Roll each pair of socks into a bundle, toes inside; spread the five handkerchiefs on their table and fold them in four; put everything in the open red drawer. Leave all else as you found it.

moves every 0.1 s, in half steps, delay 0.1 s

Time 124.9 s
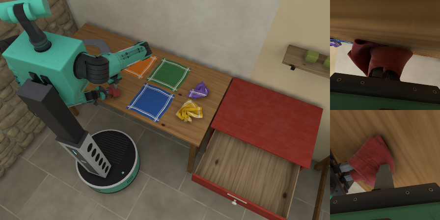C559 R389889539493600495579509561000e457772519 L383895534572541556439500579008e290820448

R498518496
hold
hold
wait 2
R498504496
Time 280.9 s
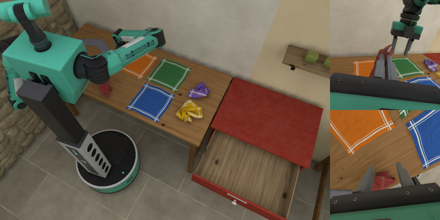C559 R413835567500600500566500424050e479743515 L370824554577505564564501423004e256815460

R454474519 L477534539496498505500
R450474521 L477532539496500505500
R447476520 L477532539496500505500
R445478519 L475532540497498504500
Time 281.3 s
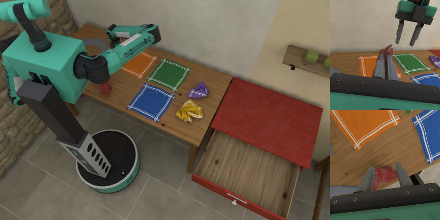C559 R403830572501600499565499424047e472741521 L365832563576509564564501423004e253816468

R443480520 L475530540496498502500
R444484522503500501497 L476528541496500505500
R444488522e452496529 L477528543496500505500
R443492520500500500500 L476526541496500505500
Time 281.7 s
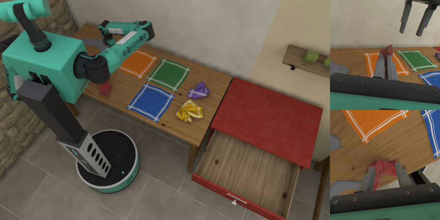C559 R390826577500600500565499424044e463741527 L360839573575513564565500424004e250815477

R444496518 L486514525
R442502514
R439508509 L501498497500498500500
R438512507
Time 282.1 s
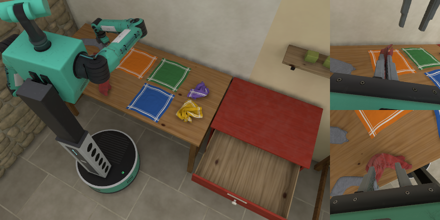C559 R377826582500600499565499424044e451741533 L356843579575516564565500424004e247814483

R436518506
R437520505 L501498497
R461512502
hold
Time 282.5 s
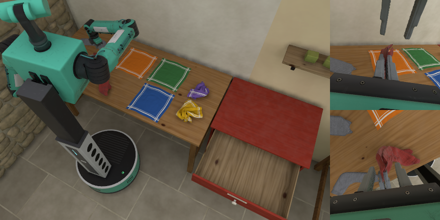C559 R363830584500600499565499424044e438745537 L356842579575516565565500424004e248814482

hold
hold
hold
hold
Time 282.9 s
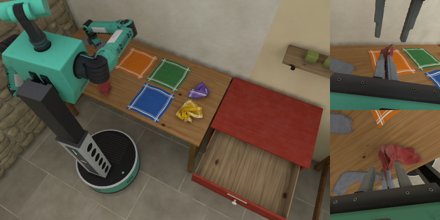C559 R362830584500600499565499424044e437746537 L356842579575516565565500424004e248814482

L501498497
R503496496
hold
hold
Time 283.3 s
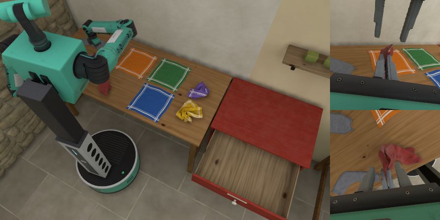C559 R362830584500600499565499424044e437746537 L356842579575516565565500424004e248814482

hold
hold
R501530497
R500560496
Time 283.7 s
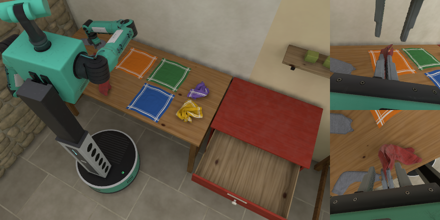C559 R362830584500600499565499424044e437746537 L357842579575516565565500424004e248814482

R499568494
R501560497
R501552497
R500540496501500502497
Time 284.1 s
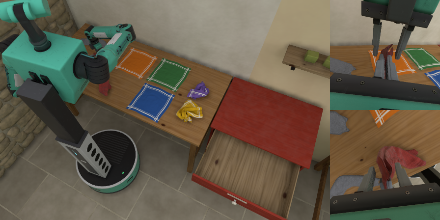C559 R362844583500600499565499424044e433754536 L356842579575516565565500424004e248814482

R500528496
R501516497
R501508497
hold
